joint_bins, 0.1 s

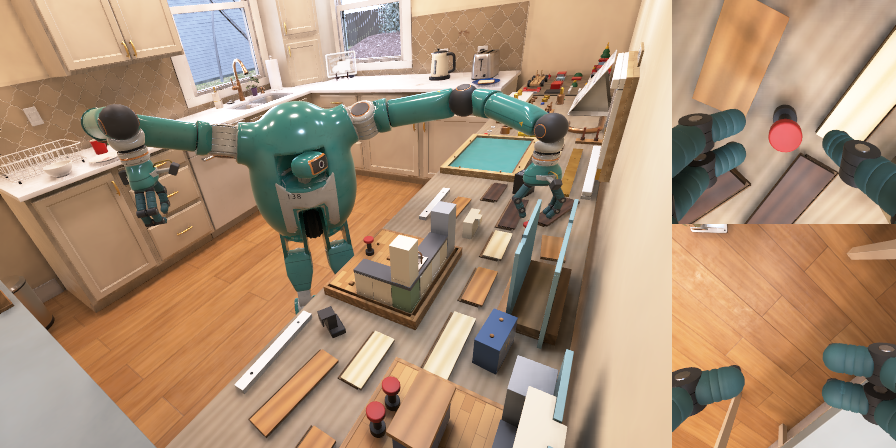R joints 123 93 -95 104 -65 96 -146, 403 -362 278, 0 1 -100, 100 2 0, 43, tips 0 -31 130, 12 29 131, -12 29 131. L joints 75 88 -74 62 -76 83 -115, 458 603 104, 1 -1 -100, -27 -96 0, 48, tips 0 33 145, 12 -32 146, -12 -32 146. Torso joints 478. Base. Camera 1206 -22 639, -86 8 -51, 17 98 -13

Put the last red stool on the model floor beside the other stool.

128 128 128 128 128 128 128 87 128 128 128 128 128 128 128 128 128 124 132 128 134 129 124 131 97 128 128 128 128 128 128 128 128 128 128 128 128 128
